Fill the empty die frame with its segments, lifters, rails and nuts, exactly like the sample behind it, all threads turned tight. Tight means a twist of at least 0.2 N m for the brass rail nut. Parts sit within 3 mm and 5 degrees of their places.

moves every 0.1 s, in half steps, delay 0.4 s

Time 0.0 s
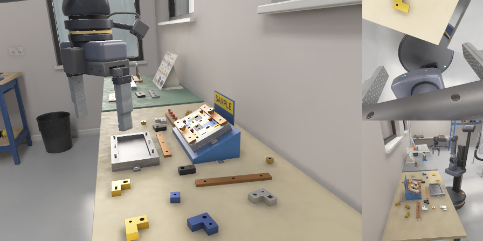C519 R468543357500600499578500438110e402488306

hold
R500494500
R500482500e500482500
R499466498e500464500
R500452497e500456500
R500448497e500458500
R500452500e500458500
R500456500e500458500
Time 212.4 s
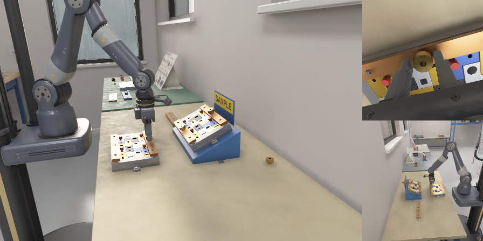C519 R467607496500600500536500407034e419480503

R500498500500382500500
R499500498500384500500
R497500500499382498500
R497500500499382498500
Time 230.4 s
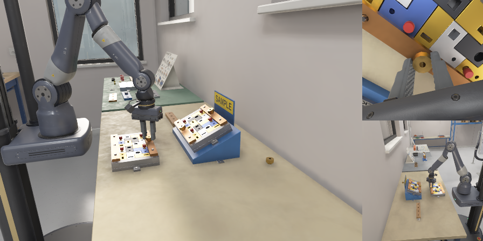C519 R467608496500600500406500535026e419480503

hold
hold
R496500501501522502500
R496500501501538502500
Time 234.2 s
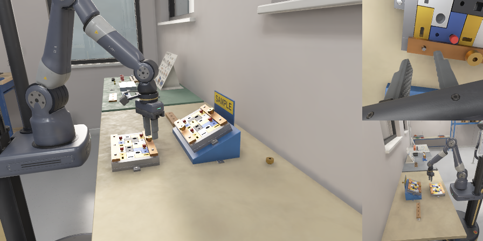C519 R474597470500600500435500576034e417476481

B500435500
B500438500
B500443500
B500450500
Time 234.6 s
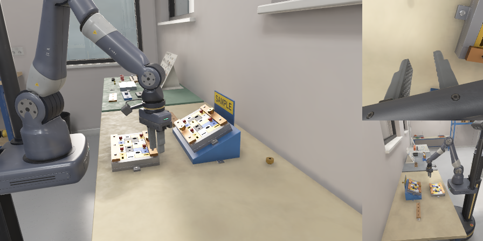C519 R481597442500600500435500576034e424476453

B500459500
B500468500
B500477500
B500487500
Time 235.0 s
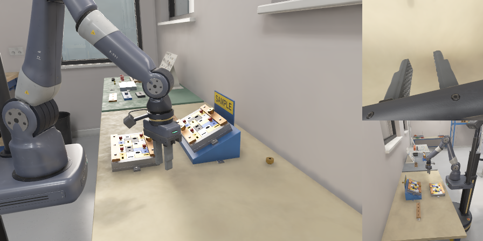C519 R488597416500600501435499576034e431476427

hold
hold
hold
hold
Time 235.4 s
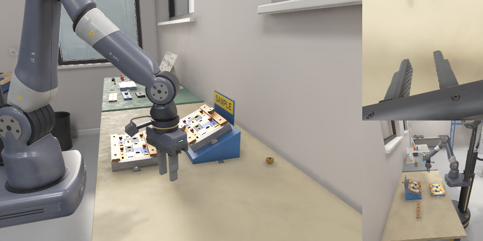C519 R491597404500600501435499576034e435476413

hold
R521500514500472497522
R547500532501444494500
R577500553500432493500
R597498567500426493500
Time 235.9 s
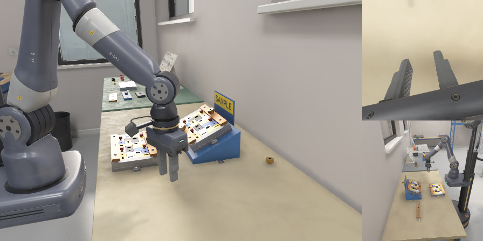C519 R491597404500600500435500576034e435476412

R608498574497422492500
R612500576497418490500
R609500576497416490500
R609498576496416491500
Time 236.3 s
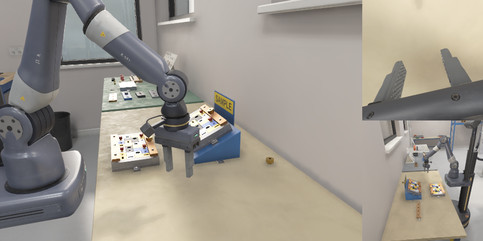C519 R501597410503600501413502550056e440478414

R609498576493414490500
R608500574493414488500
R611502575492414486500
R609506573490414487500
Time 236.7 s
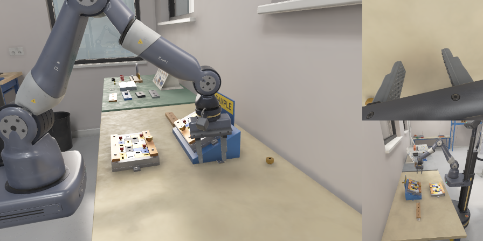C519 R525597427508600502401508490056e454487421

R608514574489414488500
R601524569489418488500
R585536557488424487500
R565546544488426487500
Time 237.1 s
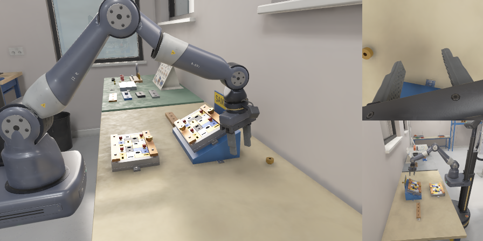C519 R549597444514599504428512432056e467500429

R538546524486430488500
R518538507487440490500
R506518501494464492500
hold
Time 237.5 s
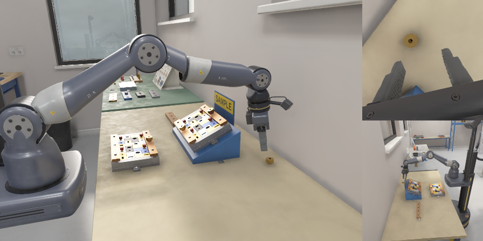C519 R571603459518598505482508402056e480523437

R499498498500498500500
hold
hold
hold
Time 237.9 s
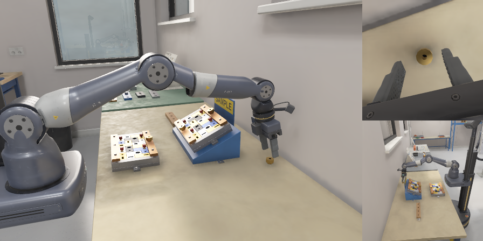C519 R576611463523597506525500403056e484533439

hold
R498498497
R498496497
hold
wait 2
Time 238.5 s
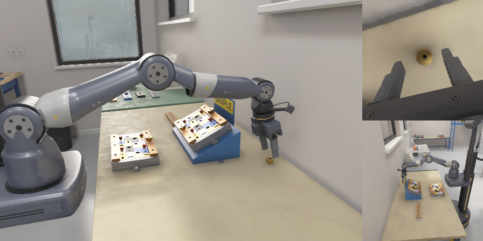C519 R577611463523597506526500403056e484533439

R499506498500508500486
R499512498500518500500
R499516498502520499500
R499516498502518499491
R499528498500512500500
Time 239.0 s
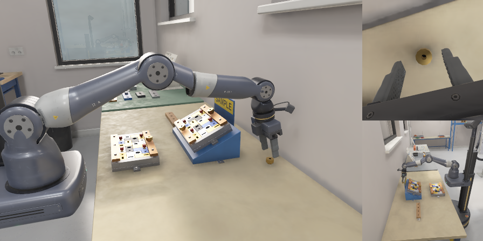C519 R576611462523597506526500403056e484533439

R497536500
R499524498
R499506498
hold
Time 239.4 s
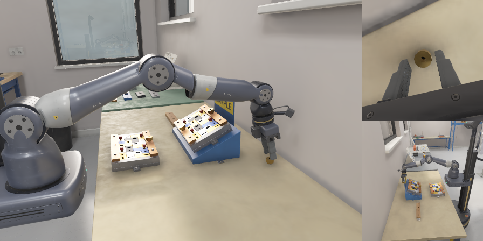C519 R577614462524597503512500401036e484534439

R497498500500500500464
hold
hold
hold
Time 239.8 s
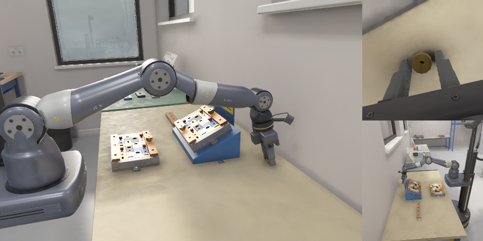C519 R577619462524597503510500401036e485537440

hold
hold
R497472500498492501500
R490444497496482501500
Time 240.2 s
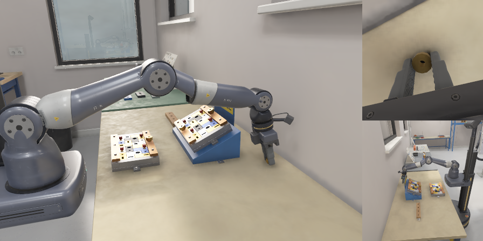C519 R577619462523597503510500401026e485537440

R465420494492466503500
R433414487488450507500
R402426483487442510500
R381452481487438510500
R370474480488434511500
R363486477488432511500
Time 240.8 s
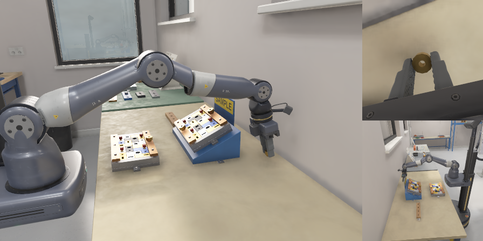C519 R574609462522598503525497403026e482528439

R363494480490430510500
R362498486491426512500
R362500493494426512500
R364500502494426512500
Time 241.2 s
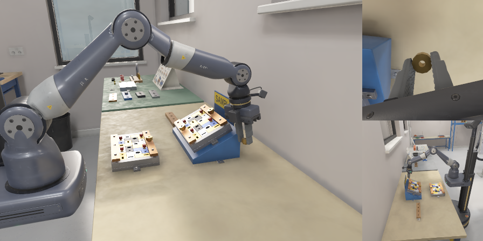C519 R550598458515599502566492425026e468503436

R364500512497424512500
R366500521498424511500
R367500529500424513500
R369500538502424513500
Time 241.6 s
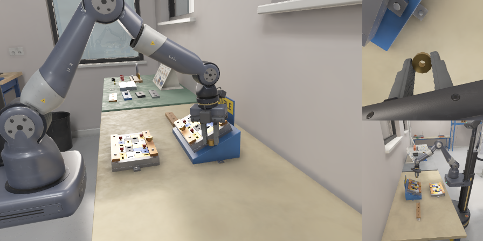C519 R521597455506600502595495470026e452487434

R372500549504424512500
R376498555506426511500
R378498561507428512500
R379500565510430513500
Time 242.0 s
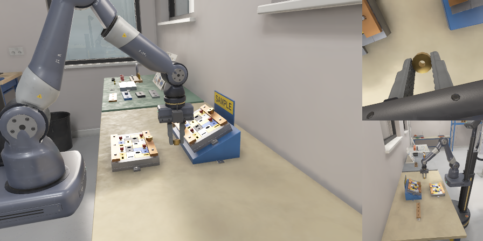C519 R492597459497600501596502526026e438479434

R382504566510432513500
R386508565511434512500
R403518555513438510500
R422528543513444510500
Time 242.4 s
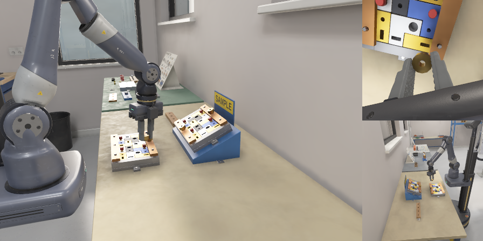C519 R465597471489599500567508574026e427475438

R455534524509458508500
R482532509506470505500
R497520502505484504500
R500506500
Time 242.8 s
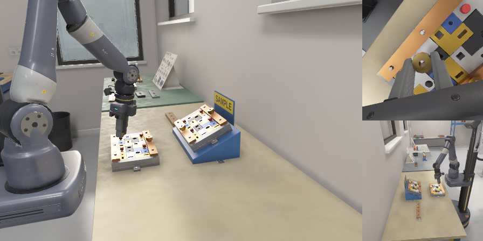C519 R441599484481598500523505597026e420475444

hold
hold
hold
hold
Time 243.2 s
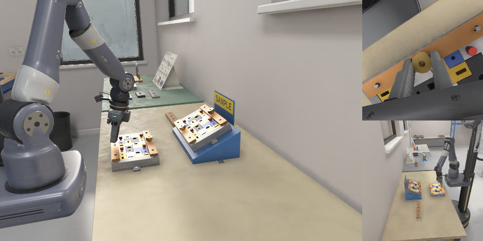C519 R435605487476597500499500600026e422477450

R502500499
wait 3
R501500494
R501500492
R501502492499500498500
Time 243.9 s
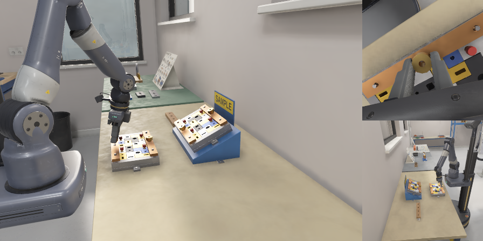C519 R435606487476597500499500600026e423478450

hold
R500506497
R499508498
R499506498
hold
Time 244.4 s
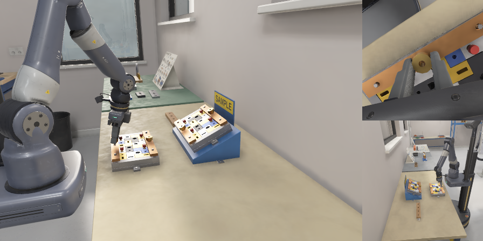C519 R436606486477597500499500600026e423477450

hold
R500502497501532502500
R500502497501566502500
R500502497500580500500
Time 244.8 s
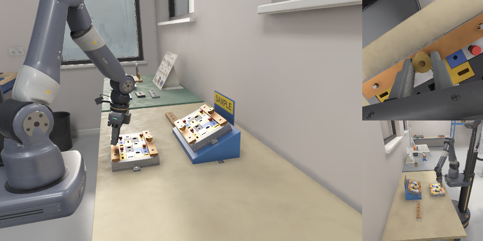C519 R436607486477597499499501600026e423478451

R500502497500582500500
R500502497501580502500
R500502497501580502500
R500502497500580500500
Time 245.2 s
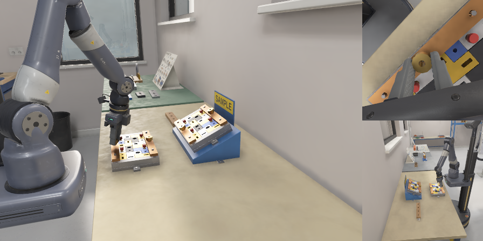C519 R435607486477597507530500595026e423477449

R500502497500580500500
R500502497501580502500
R499502496500580503500
R499500496500578503500
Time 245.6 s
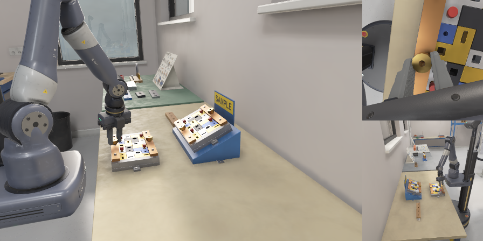C519 R435607486485597519579500562026e421475445

R499500496501574502500
R499500496501568502500
R498500497500564503500
R498498497500562503500
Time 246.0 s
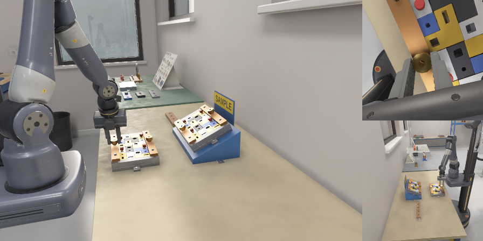C519 R435607486498597524600500507026e417474443

R498498497501560502500
R498496497501560502500
R498496497501548502500
R498496497501524502500
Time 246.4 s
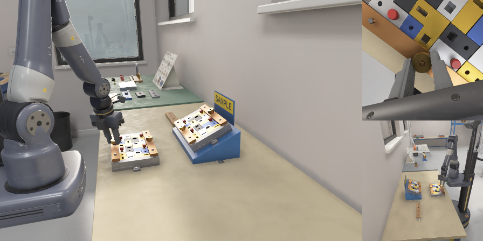C519 R436607486510597522591500458026e413473443

hold
hold
R498496497501500502510
R498496497501500502508
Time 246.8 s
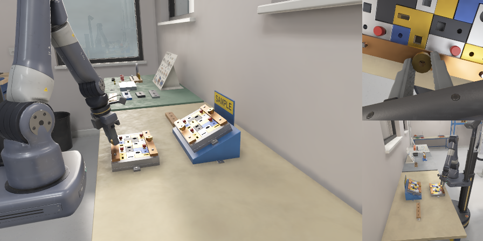C519 R436607486518597517569500428026e411473444

hold
hold
R502500499497500502500
R503502498483500518500
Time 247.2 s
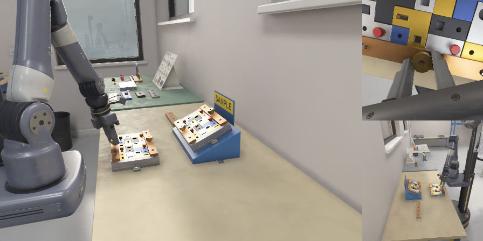C519 R435607486518597517568500427033e411473445

R503504500471500532500
R500504503476500528500
R498502501490500513500
R500498497498500504500
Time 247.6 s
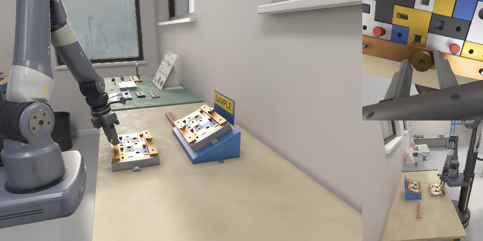C519 R435607486516598514568500427034e411473444

R500498497
hold
hold
hold
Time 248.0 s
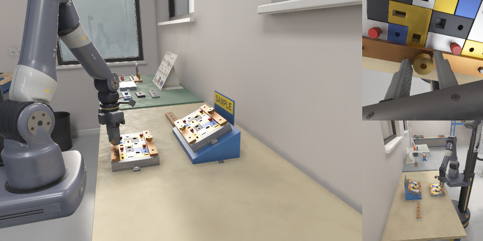C519 R436607487500600500568500427034e416475449

R500500497500498500500
R500500497500464500500
R499500498502416499500
R499498498502390499500
R500498497500382497500
R502498499500380497500
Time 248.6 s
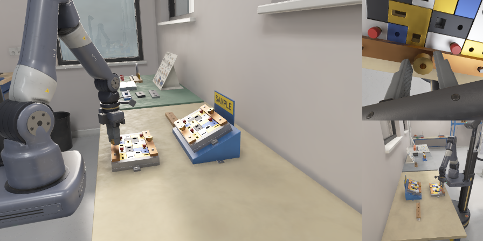C519 R436607486499600500569501427034e416476449

R499500498499382498500
R499500498500380500500
R500498497502382499500
R502498499502380499500
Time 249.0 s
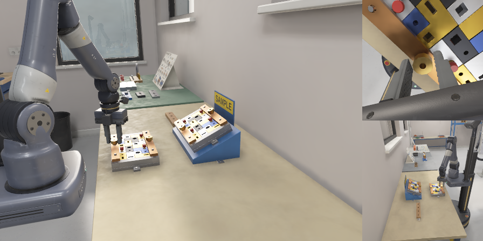C519 R436607486500600501600500493034e416475449

R500498497500380497500
R500500497500382497500
R499500498499382498500
R499498498500382500500
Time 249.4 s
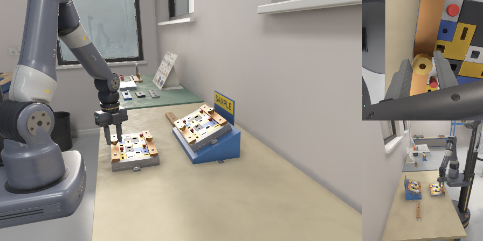C519 R436607486499600501568500573034e416475449

R502498499502384499467
R500500497502418499500
R499500498500464500500
R499500498500492500500
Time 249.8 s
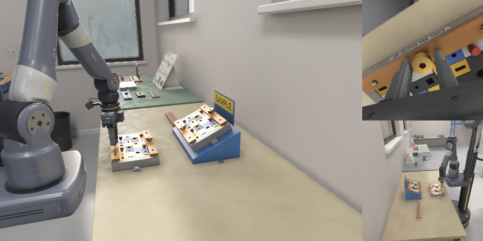C519 R436607486500600500485500599034e416475449

R499500498500500500500
R499500498500536500500
R499500498501584502500
R499500498501610502500
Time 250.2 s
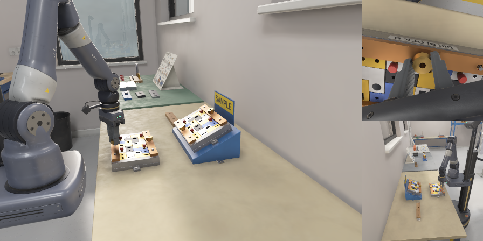C519 R436607486500600500432500573026e416475449

R499500498500618503500
R500500500500616503500
R500500500501618502500
R500500500501618502500
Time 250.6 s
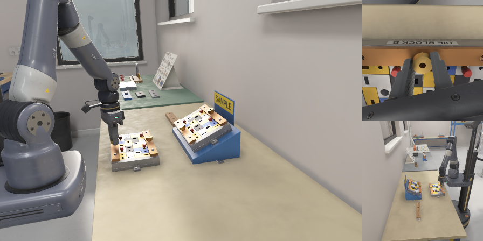C519 R436607486500600501456499590026e416475449

R500500500501618502500
R500500500501616502500
R500500500501618502500
R500500500501618502500
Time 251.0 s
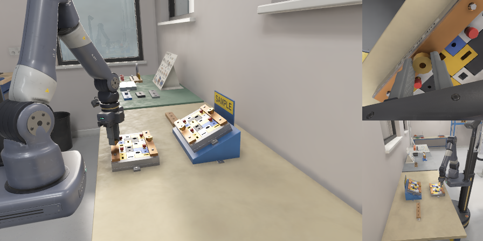C519 R436607486500600500541500591026e416475449

R500500500502618503500
R500500500502618503500
R500500500501618502500
R500500500501618502500
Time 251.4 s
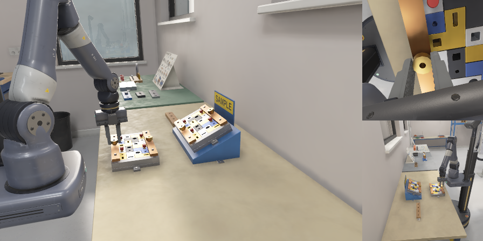C519 R436607486500600500597500525026e416475449

R500500500502620503500
R500500500502620503500
R500500500501616502500
R500500500501616502500
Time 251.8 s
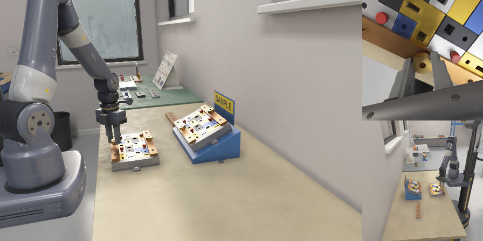C519 R436607486500600500581500442026e416475449

R500500500501616502500
R500500500501618502500
R502500499501620502500
R502500499501616502500
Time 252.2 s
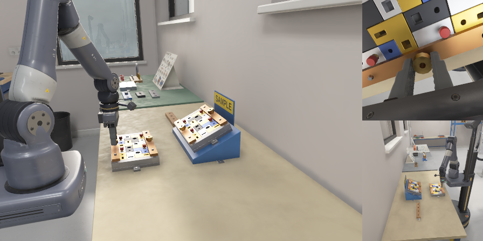C519 R436607486500600500505500400026e416476449

R500500500501616502500
R500500500501618502500
R500500500501618502500
R500500500501582502500
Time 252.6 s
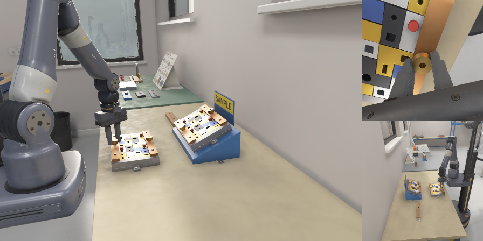C519 R436608486500600500426500433026e416476449

R500500500501534502500
hold
hold
R500500500501500502510
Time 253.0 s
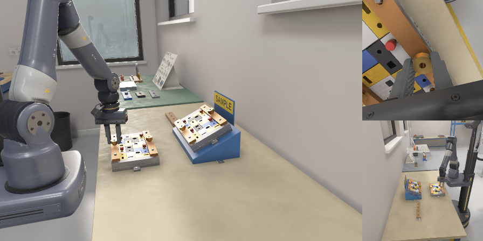C519 R436608486500600500401500514026e416476449

R500500500501500502508
R500500497
hold
R499498498502484499500
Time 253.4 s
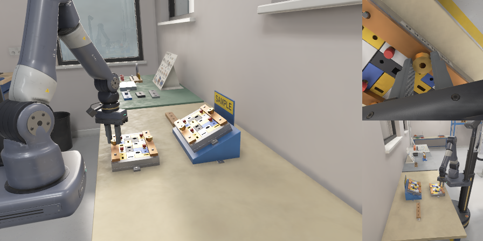C519 R436608486500600500404500529026e416476449

R499498498502440499500
R500500497500402500500
R500500497499386498500
R499498498500382497500
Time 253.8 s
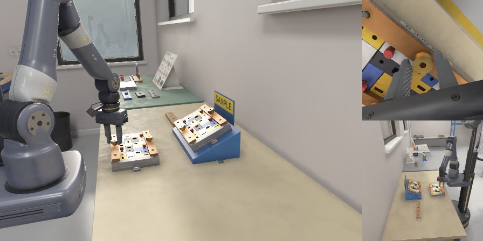C519 R436608486499600500404499530034e416476449

R499498498502382499500
R500500497500384500500
R500500497500384500500
R500500497502382499500
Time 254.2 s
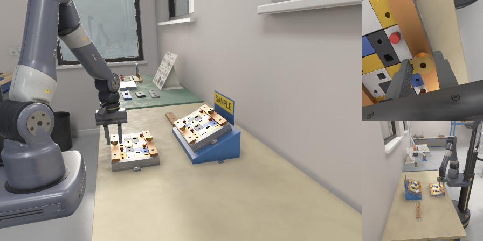C519 R436608486500600500405500468034e416476449

R500498497502380499500
R499498498499382498500
R500500500499384498500
R502500499502384499500
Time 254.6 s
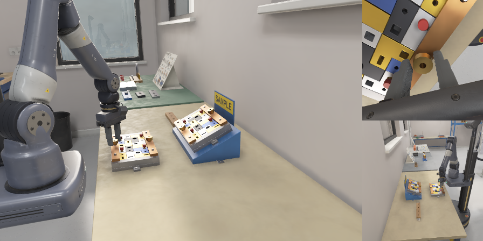C519 R436608486499600500464500407034e416476449

R500498497502382499500
R500498497500384497500
R499500498499382498500
R499500498499384498500
